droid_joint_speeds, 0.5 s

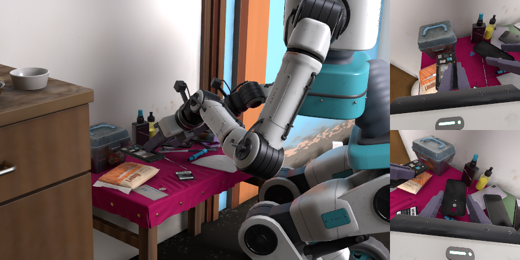R joints 1 25 -48 114 -25 -59 -124, 468 -104 62, 81 9 -58, 11 -99 1, 68. L joints 15 27 -50 111 4 -54 -147, 497 43 85, 68 -35 -64, -46 -89 0, 12. Torso joints 88. Base. Camera -95 1618 706, 27 -91 -32, -96 -29 2

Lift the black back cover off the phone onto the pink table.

[-0.31, 0.29, 0.19, 0.33, -0.04, -0.04, 0.14, 0.55, -0.02, -0.27, -0.12, -0.18, -0.20, 0.02, -0.01, 1.00, 0.000, 0.000, 0.000, 0.000]
